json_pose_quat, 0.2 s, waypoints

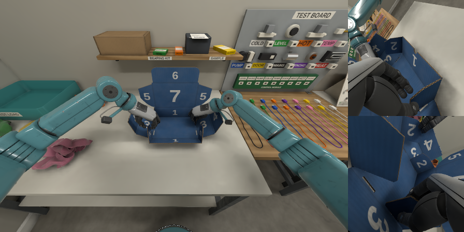R 634 -121 828, 36 6 -93, 4 100 8, 0, tips 13 43 122, 21 55 124, 4 56 124. L 522 115 896, 17 9 -98, -4 100 9, 18, tips 16 -31 123, 21 -63 125, 4 -65 125. Base. Head 0 44. Camera 180 0 1287, 72 0 -69, 0 -100 0
{"right": {"position": [0.634, -0.121, 0.828], "rotation": [0.180, 0.027, 0.983, 0.036], "gripper": 0.000, "thumb": [0.013, 0.043, 0.122], "index": [0.021, 0.055, 0.124], "middle": [0.004, 0.056, 0.124]}, "left": {"position": [0.522, 0.115, 0.896], "rotation": [0.088, -0.016, 0.995, 0.044], "gripper": 0.018, "thumb": [0.016, -0.031, 0.123], "index": [0.021, -0.063, 0.125], "middle": [0.004, -0.065, 0.125]}, "base": [0.000, 0.000, 0.000], "head": [0.001, 0.768]}

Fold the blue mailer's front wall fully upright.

{"right": {"position": [0.633, -0.123, 0.811], "rotation": [0.173, 0.024, 0.984, 0.027], "thumb": [0.018, 0.062, 0.114], "index": [0.020, 0.042, 0.118], "middle": [0.005, 0.050, 0.121]}, "left": {"position": [0.524, 0.115, 0.880], "gripper": 0.006, "thumb": [0.017, -0.042, 0.120], "index": [0.021, -0.055, 0.123], "middle": [0.004, -0.061, 0.124]}, "head": [0.002, 0.768]}
